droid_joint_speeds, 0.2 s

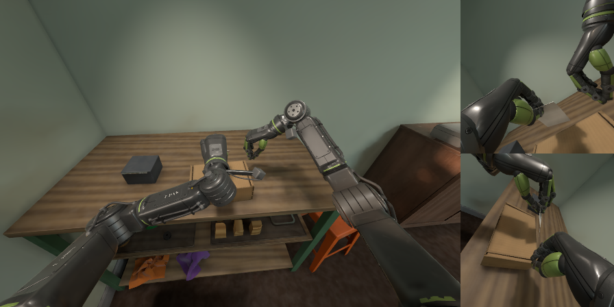R joints 68 19 -35 67 79 -91 -43, 582 -87 137, 1 10 -99, 22 97 10, 0, tips 15 43 124, 21 53 125, 4 49 125, -13 51 122, -27 53 109. L joints 58 17 -65 117 -21 -98 65, 548 39 194, 73 10 -67, -67 -9 -74, 0, tips 15 -40 124, 21 -50 125, 4 -53 124, -12 -47 121, -28 -50 110. Torso joints 349. Base. Head 0 37. Camera 110 -1 511, 79 0 -61, 0 -100 0

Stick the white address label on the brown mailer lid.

[-0.02, -0.08, -0.04, 0.07, -0.05, 0.05, 0.11, 1.00, 0.000, 0.000, 0.000, 0.000, 0.000, 0.000, 0.000, 0.000, 0.000, 0.000, 0.000, 0.000, 0.000, 0.000, 0.000, -0.30, 0.22, -0.14, 0.33, -0.17, 0.15, 0.12, 1.00, 0.000, 0.000, 0.000, 0.000, 0.000, 0.000, 0.000, 0.000, 0.000, 0.000, 0.000, 0.000, 0.000, 0.000, 0.000, 0.000, 0.000, 0.000, 0.00, 0.00, 0.00]
